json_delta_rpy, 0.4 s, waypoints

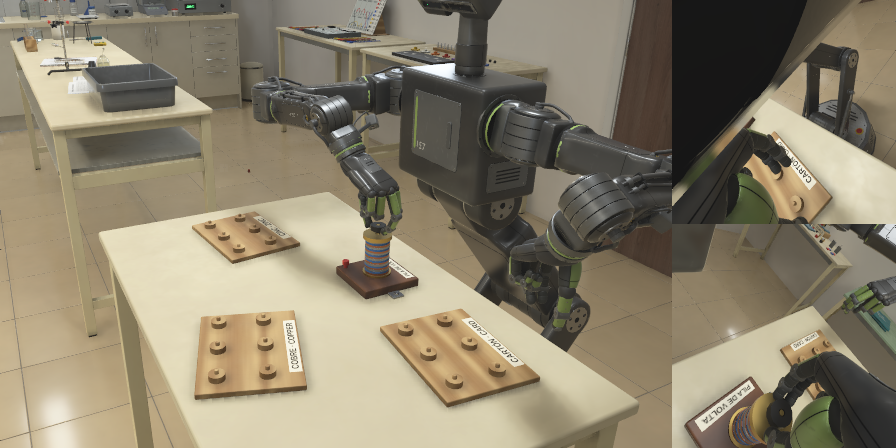R 303 114 120, 0 0 -100, -37 93 0, 28, tips 15 25 125, 24 68 125, 7 69 125, -10 40 66, -21 39 59. L 266 517 136, 0 0 -100, 35 94 0, 55, tips 15 -12 124, 24 -81 125, 7 -82 126, -9 -40 66, -21 -39 59. Base. Camera 908 1089 605, -43 -81 -39, -89 46 0

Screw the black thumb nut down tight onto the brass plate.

{"right": {"position": {"x": -1.5, "y": -0.6, "z": -0.9}, "rotation": {"roll": 0.2, "pitch": -0.2, "yaw": 37.1}, "grip": 0.10, "thumb": {"thumb_x": 0.2, "thumb_y": 7.3, "thumb_z": -1.4}, "index": {"index_x": -0.8, "index_y": -3.9, "index_z": -0.8}, "middle": {"middle_x": -0.6, "middle_y": -3.5, "middle_z": -0.6}, "ring": {"ring_x": -0.1, "ring_y": 0.2, "ring_z": -0.8}, "little": {"little_x": 0.4, "little_y": 0.1, "little_z": -0.4}}, "left": {"position": {"x": 0.0, "y": 0.8, "z": -0.4}, "grip": 0.58, "thumb": {"thumb_x": 0.1, "thumb_y": 0.7, "thumb_z": 0.0}, "middle": {"middle_x": 0.0, "middle_y": -0.4, "middle_z": -0.1}, "ring": {"ring_x": 0.0, "ring_y": 0.0, "ring_z": -0.5}, "little": {"little_x": -0.7, "little_y": 0.0, "little_z": 0.3}}, "base": {"forward": 0.1, "left": 0.0, "turn_left": 0.0}}
